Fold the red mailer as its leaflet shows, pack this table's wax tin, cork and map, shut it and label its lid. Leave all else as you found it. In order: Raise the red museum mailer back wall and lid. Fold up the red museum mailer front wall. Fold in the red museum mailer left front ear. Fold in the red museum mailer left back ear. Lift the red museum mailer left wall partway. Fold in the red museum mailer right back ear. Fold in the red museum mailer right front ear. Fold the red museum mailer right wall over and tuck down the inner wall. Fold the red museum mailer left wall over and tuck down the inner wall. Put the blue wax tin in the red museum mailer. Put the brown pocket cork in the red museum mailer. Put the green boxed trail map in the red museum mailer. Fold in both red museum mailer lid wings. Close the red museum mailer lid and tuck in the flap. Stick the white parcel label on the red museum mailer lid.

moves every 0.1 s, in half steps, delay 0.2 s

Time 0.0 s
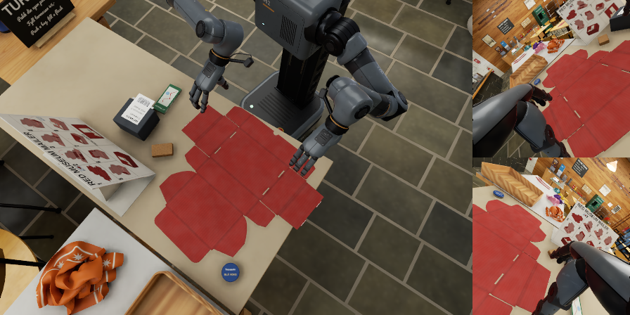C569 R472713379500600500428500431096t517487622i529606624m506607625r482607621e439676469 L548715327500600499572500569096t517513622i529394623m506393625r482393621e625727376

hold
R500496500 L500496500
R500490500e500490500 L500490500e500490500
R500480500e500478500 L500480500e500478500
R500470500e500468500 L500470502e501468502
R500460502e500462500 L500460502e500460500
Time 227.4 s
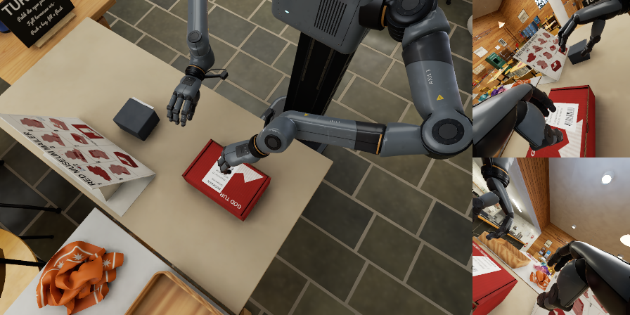C569 R450710356475567430477426437054t517511624i527582625m506582625r484582621e465673492 L497712318496600499598504517047t517485624i526421625m506422625r485421621e609643309

L584474452499482504500r500499500
L584474452499482504500
L579478455499484504500
L548486472500490502500
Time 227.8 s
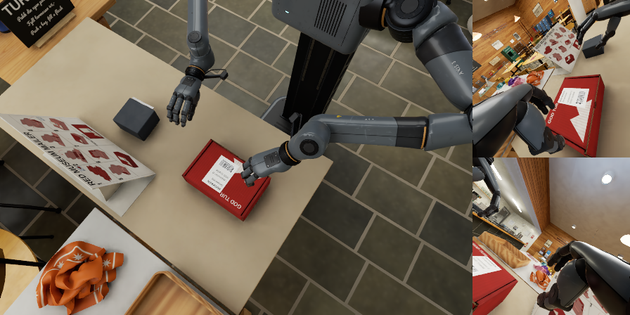C569 R450710356475567430477426437054t517511624i527582625m506582625r484582621e465673492 L515706307492600497595508530054t516489623i527418625m506418625r484418621e628635314

L516496492
hold
L496502499
hold
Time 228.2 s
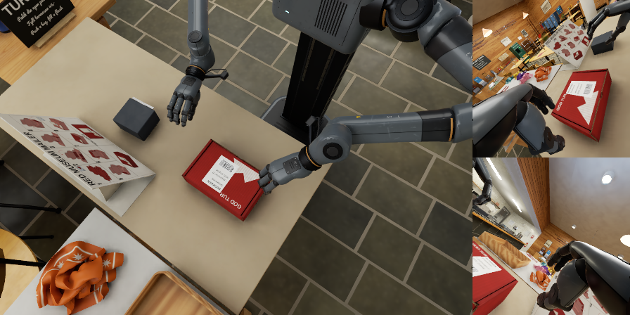C569 R450711356475567430477426437054t517511624i527582625m506582625r484582621e465673492 L521704304492600497594509534054t516489623i527418625m506418625r484418621e634631317

hold
hold
hold
hold
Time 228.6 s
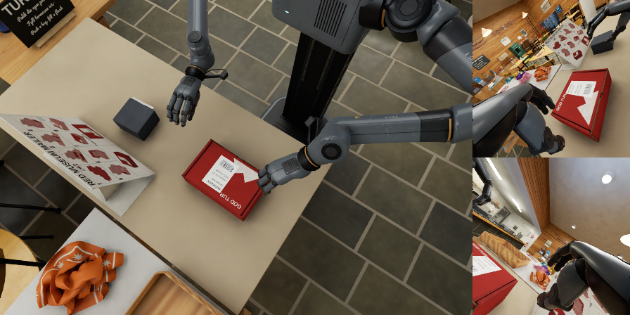C569 R450710356475567430477426437054t517511624i527582625m506582625r484582621e465673492 L521704304492600497594509534054t516489623i527418625m506418625r484418621e634631317

hold
hold
hold
hold
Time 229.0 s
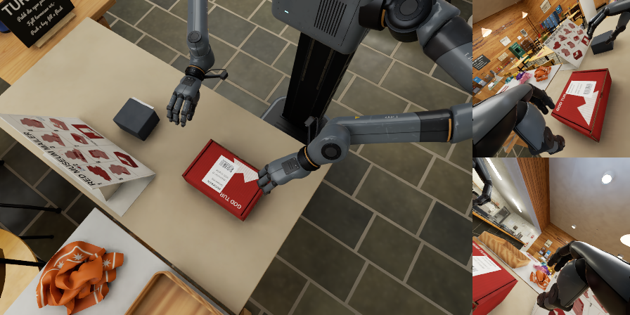C569 R450711356475567430477426437054t517511624i527582625m506582625r484582621e465673492 L521704304492600497594509534054t516489623i527418625m506418625r484418621e634631317

hold
hold
hold
hold
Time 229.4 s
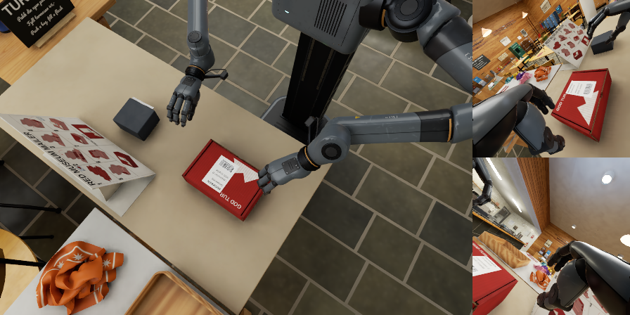C569 R450710356475567430477426437054t517511624i527582625m506582625r484582621e465673492 L521704304492600497594509534054t516489623i527418625m506418625r484418621e634631317

done
